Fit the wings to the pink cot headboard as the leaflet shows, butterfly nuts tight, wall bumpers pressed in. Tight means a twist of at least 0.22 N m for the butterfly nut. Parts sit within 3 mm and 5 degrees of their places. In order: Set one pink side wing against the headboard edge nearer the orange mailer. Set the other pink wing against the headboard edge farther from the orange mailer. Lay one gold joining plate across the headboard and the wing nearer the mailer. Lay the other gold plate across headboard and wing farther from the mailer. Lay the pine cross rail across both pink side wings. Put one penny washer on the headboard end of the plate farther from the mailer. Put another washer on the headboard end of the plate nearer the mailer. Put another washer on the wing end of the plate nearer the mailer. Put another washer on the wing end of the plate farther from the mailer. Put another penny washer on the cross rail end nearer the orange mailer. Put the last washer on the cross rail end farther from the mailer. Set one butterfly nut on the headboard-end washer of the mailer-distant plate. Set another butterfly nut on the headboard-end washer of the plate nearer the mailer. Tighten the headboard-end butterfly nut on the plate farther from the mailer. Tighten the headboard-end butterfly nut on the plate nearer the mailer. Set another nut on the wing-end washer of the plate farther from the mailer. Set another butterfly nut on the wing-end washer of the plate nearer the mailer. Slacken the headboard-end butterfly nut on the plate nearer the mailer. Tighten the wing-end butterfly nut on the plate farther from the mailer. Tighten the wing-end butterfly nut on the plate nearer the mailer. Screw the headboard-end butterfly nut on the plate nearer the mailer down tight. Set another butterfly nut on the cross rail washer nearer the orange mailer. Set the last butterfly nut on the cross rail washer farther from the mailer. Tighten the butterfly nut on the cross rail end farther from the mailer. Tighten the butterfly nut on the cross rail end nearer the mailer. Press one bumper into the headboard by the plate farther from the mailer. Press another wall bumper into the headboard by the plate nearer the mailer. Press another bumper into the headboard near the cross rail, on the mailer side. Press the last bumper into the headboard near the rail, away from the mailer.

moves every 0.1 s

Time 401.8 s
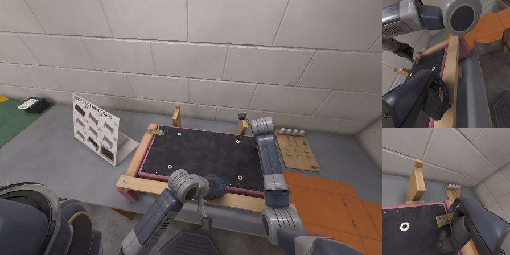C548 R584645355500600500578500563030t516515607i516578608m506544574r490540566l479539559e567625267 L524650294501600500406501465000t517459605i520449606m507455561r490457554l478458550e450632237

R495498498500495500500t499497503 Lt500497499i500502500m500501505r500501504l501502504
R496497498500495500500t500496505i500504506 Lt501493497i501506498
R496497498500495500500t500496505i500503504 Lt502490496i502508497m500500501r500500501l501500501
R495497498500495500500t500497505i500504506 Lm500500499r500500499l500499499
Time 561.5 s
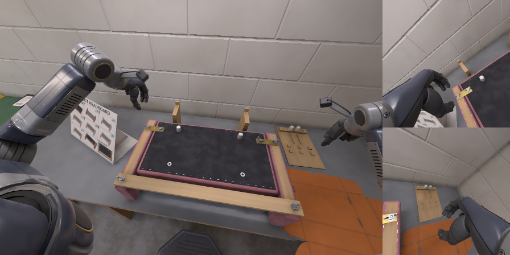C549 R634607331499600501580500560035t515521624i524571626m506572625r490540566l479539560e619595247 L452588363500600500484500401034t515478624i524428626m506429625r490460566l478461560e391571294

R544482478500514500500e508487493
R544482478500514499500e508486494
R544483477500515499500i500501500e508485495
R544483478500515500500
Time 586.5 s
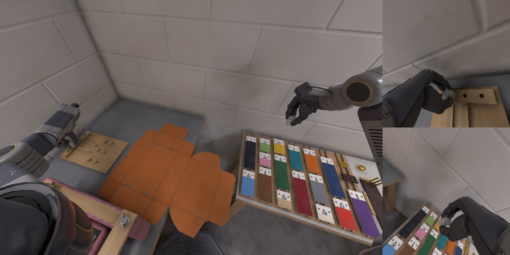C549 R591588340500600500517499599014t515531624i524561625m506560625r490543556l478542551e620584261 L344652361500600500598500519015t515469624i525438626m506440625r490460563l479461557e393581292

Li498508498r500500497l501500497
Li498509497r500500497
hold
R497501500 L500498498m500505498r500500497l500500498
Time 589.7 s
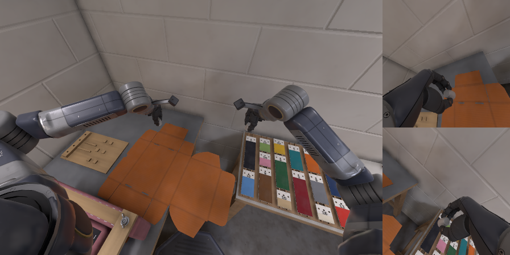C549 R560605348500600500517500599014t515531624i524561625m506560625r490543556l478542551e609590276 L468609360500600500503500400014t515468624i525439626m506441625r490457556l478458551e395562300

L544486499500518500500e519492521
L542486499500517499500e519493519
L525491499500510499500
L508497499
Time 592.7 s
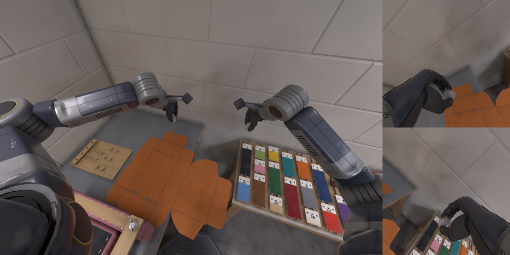C549 R560605348500600500517500599014t514531624i523561625m506560625r490543556l478542551e609590276 L481604360501600500484500401014t515468624i525439626m506441625r490457556l478458551e402559307

Rt503517494 B496501510
B493501518
B490501525
B487501532
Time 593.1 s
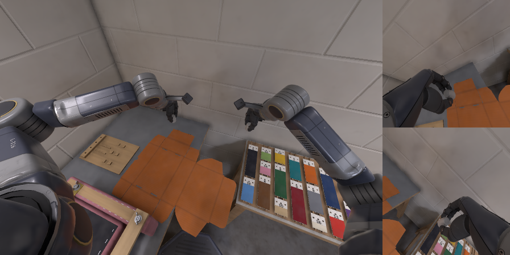C549 R560605348500600500517500599014t515531624i523561625m506560625r490543556l478542551e610590274 L481604360501600500484500401014t515468624i525439626m506441625r490457556l478458551e403559309

B484502539
B482502545
B480501551
Lt504483495 B478501556
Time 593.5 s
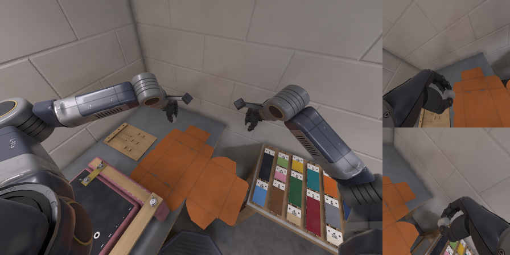C549 R560605348500600500517500599014t515531624i523561625m506560625r490543556l478542551e611590274 L481604360501600500484500401014t515468624i525439626m506441625r490457556l478458551e404559310

B476502561
B475502566
B473502571
B471502574
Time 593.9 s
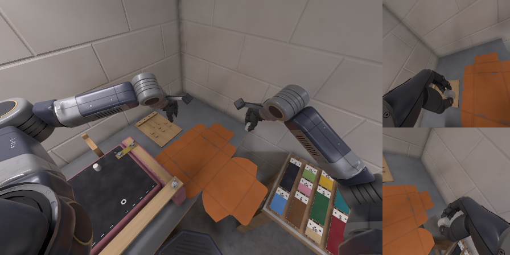C549 R560605348500600500517500599014t515531624i523561625m506560625r490543556l478542551e611590273 L481604360501600500484500401014t516468624i525438626m506441625r490457556l478458551e405559311

B470502576
B470502578
B469502580
B468502581
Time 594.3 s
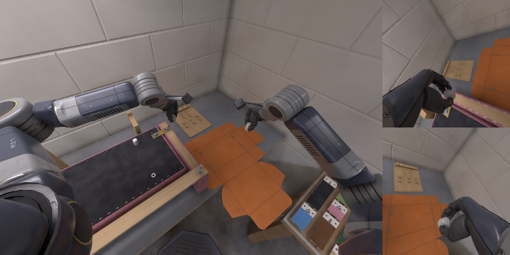C549 R560605348500600500517500599014t515531624i523561625m506560625r490543556l478542551e611590274 L481604360501600500484500401014t516468624i525438626m506441625r490457556l478458551e405559312

B468502581
B469501581
B469501580
B470502577
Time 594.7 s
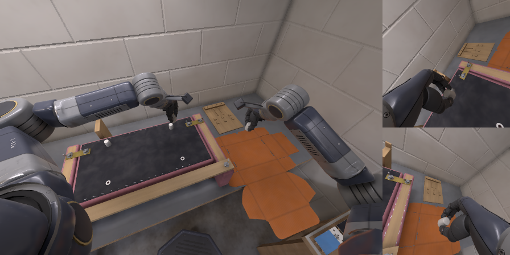C549 R561605348500600500517500599014t515531624i523561625m506560625r490543556l478542551e611590274 L481604360501600500484500401014t516468624i525438626m506441625r490457556l478458551e405559312

B471502575
B472502572
B473502568
Rt501517495i498489496 Lt502483495i497512496m500506497 B475502564
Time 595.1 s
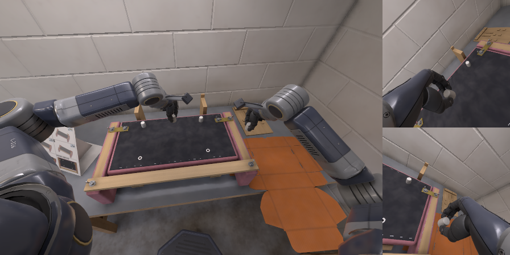C549 R561605348500600500517500599014t515531624i523561625m506560625r490543556l478542551e609590276 L482604360501600500484500401014t516468624i525438626m506441625r490457556l478458551e402559307

B477502559
B479502554
R501500499 B481502548
B484501542
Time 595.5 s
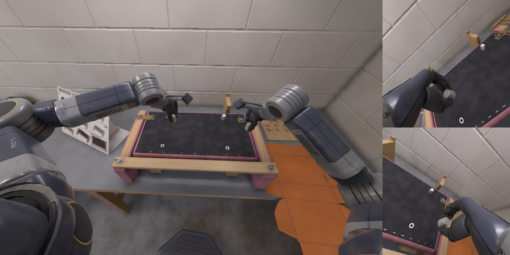C548 R561605348500600500517500599014t514531624i523561625m506560625r490543556l478542551e610590275 L482604360501600500484500401014t515469624i524438626m506441625r490457556l478458551e404559310

B486501536
B489501529
B492501521
B494501514
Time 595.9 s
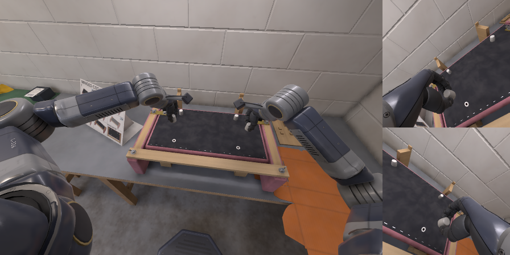C548 R560605348500600500517499599014t514531624i523561625m506560625r490543556l478542551e609590276 L482604361501600500484500401014t515469624i524438626m506441625r490457556l478458551e403559309

B497501507
hold
hold
hold
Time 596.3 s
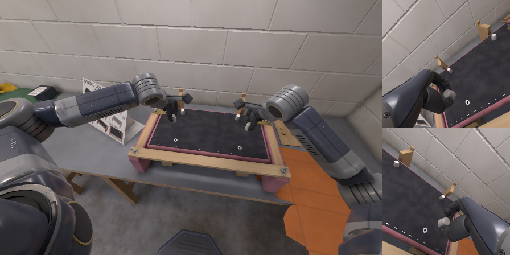C549 R560605348500600500517500599014t514531624i523561625m506560625r490543556l478542551e609590276 L481605360501600500484500401014t515469624i524438626m506441625r490457556l478458551e402559307

hold
Lt501483494
hold
hold
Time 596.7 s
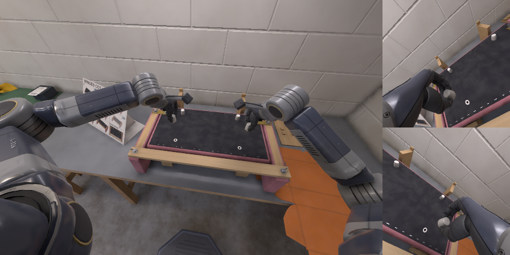C548 R560605348500600500517499599014t514531624i523561625m506560625r490543556l478542551e609590276 L481604360501600500484500401014t515468624i524438626m506441625r490457556l478458551e402559308

hold
Le501505501
Le504523502
Le508542502
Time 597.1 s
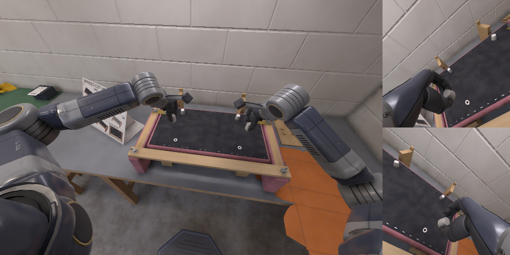C549 R560605348500600500517500599014t514531624i523561625m506560625r490543556l478542551e609590276 L481604360501600500484500401014t514468624i524438626m506441625r490457556l478458551e402563308

L500499499e512548501
Le516547500
Le520544499
Rt503517495 Le523542498
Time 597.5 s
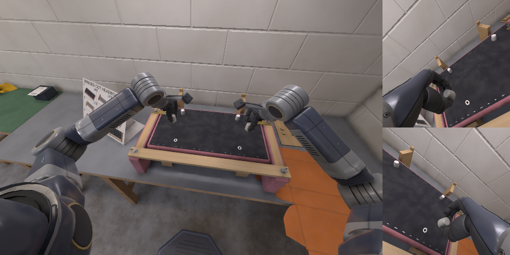C549 R560605348500600500517500599014t514531624i523561625m506560625r490543556l478542551e609590276 L481604360501600500484500401014t514468624i524438626m506441625r490457556l478458551e409584307

Le525539497
Le527535496
Le529532496
Le530529495
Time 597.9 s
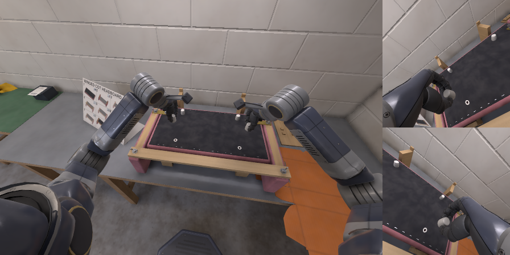C549 R560605348500600500517500599014t515531624i523561625m506560625r490543556l478542551e609590276 L481604360501600500484500401014t514468624i524438626m506441625r490457556l478458551e421600306

Le531525494
Le532522494
Le532519494
Le531516494
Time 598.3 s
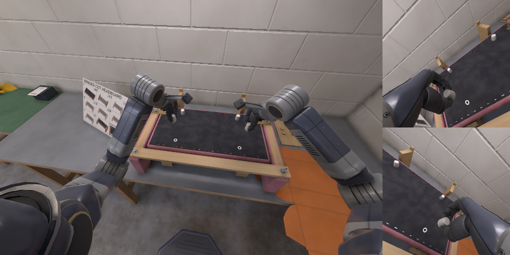C549 R560605348500600500517500599014t515531624i523561625m506560625r490543556l478542551e609590276 L481604360501600500484500401014t514468624i524438626m506441625r490457556l478458551e435610303

Le531514493
Le531512493
Le524508495
hold
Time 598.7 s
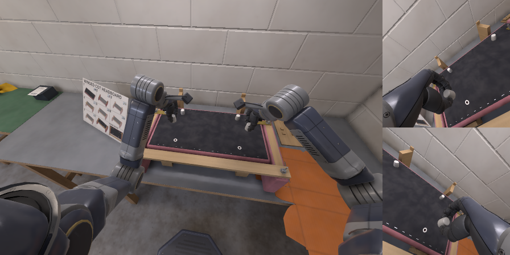C549 R560605348500600500517500599014t515531624i523561625m506560625r490543556l478542551e609590276 L481604360501600500484500401014t514468624i524438626m506441625r490457556l478458551e447615300

L499499499
hold
hold
R499521498 L499521499
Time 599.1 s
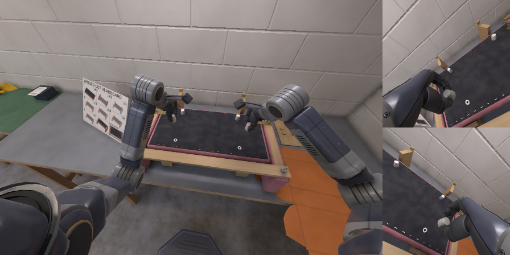C549 R560606348500600501517499599014t515531624i523561625m506560625r490543556l478542551e609590276 L481605360501600500484500401014t514468624i524438626m506441625r490457556l478458551e448616299

R500543498 L500543498
R500550498e496526480 L500551497
R500547499e496522481 L499549498
R499538499e495518485 L499540499
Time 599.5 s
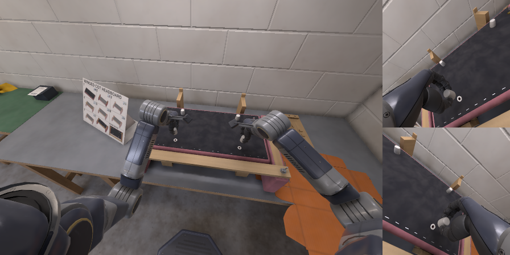C548 R560628348500600500517500599014t515531624i523561625m506560625r490543556l478542551e607601268 L481628360501600499484499401014t514468624i524438626m506441625r490457556l478458551e446625285

R499527498e496513489 L499529499
R500518499 L499519499
R499512499 L500512499t503484495
R499505499 L500505499
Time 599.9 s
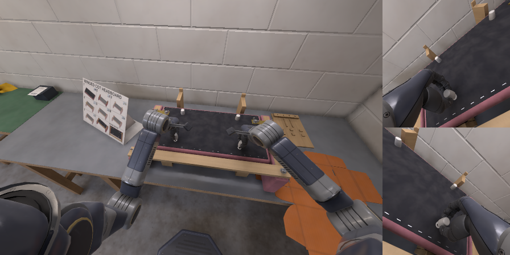C548 R560635348500600500516500599014t515531624i523561625m506560625r490543556l478542551e605605264 L481635360501600500484500401014t515468624i524438626m506441625r490457556l478458551e447628278

hold
hold
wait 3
R499499500
hold
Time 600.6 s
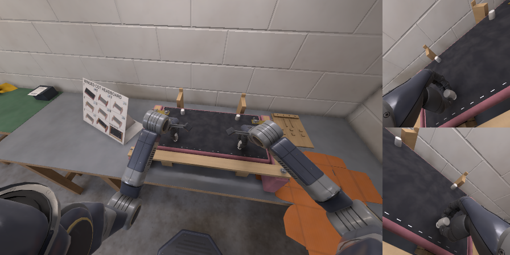C548 R560635348500600500517499599014t515531624i523561625m506560625r490543556l478542551e605605264 L481635360501600500484500401014t515468624i524438626m506441625r490457556l478458551e447628278

R499499499 L499499499
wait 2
R500501498 L499501499
R500502497 L498503499
R499503497 L498504499
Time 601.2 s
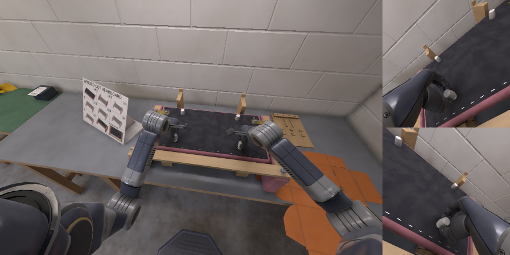C548 R560636348500600500517500599014t515531624i523561625m506560625r490543556l478542551e605606263 L481636360501600500484500401014t515468624i524438626m506441625r490457556l478458551e446629277

R499503498 L499503499
R500504499 L500504499
R500504500 L500504499
hold
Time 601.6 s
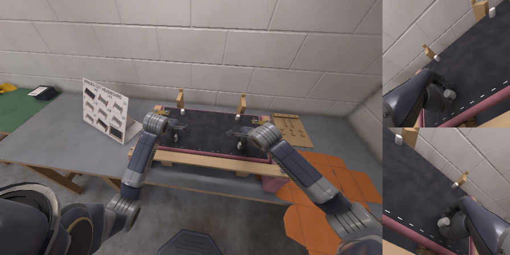C548 R560637348500600501517499599014t515531624i523560625m506560625r490543556l478542551e605606263 L481638360501600500484500401014t515468624i524438626m506441625r490457556l478458551e447629276

hold
L500499499
L500496499500499500500
L500494499
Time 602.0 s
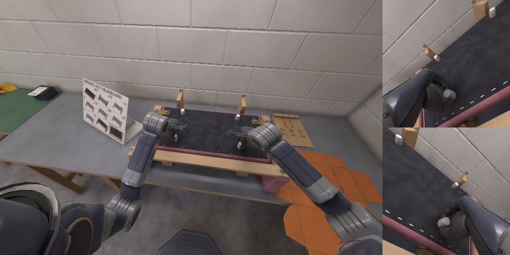C548 R560637348500600501516499599014t514531624i523560625m506560625r490543556l478542551e605606263 L481637360501600500484500401014t515468624i524438626m506441625r490457556l478458551e447629277

L499493499500499501500
L499495499
hold
hold
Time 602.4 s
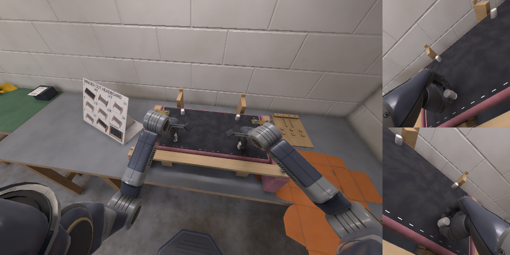C548 R560637348500600501516499599014t515531624i523560625m506560625r490543556l478542551e605606263 L481635360500600500485500401014t515468624i524438626m506441625r490457556l478458551e447628278

L500501500
L501503500
L501504500
L500504500
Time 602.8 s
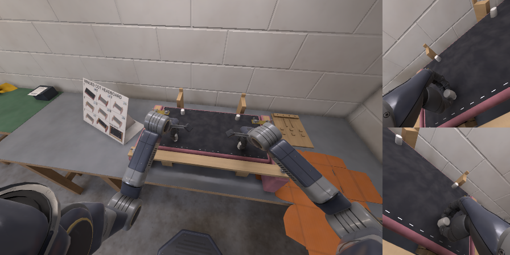C548 R560637348500600501516499599014t515531624i523560625m506560625r490543556l478542551e605606263 L481637361500600500485500401014t515468624i524438626m506441625r490457556l478458551e447629278

L499504499
L499504499
hold
hold
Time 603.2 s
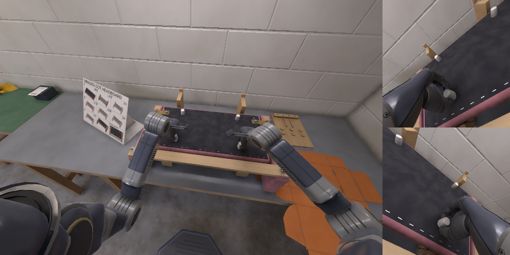C548 R560637348500600501516499599014t515531624i523560625m506560625r490543556l478542551e605607263 L481637361500600500485500401014t515468624i524438626m506441624r490457556l478458551e447629277

L500500499
L500498499
L499495499
L499493499
